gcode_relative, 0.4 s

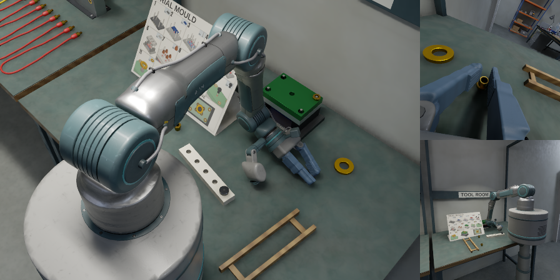R 551 -125 28, 2 -92 -39, -100 -5 5, 17. Base. Camera -178 -449 1156, 43 44 -79, 71 -70 0

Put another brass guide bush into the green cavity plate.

G91 G1 X0.0 Y0.1 Z5.0 A3.1 B0.5 C-0.5 S12.0
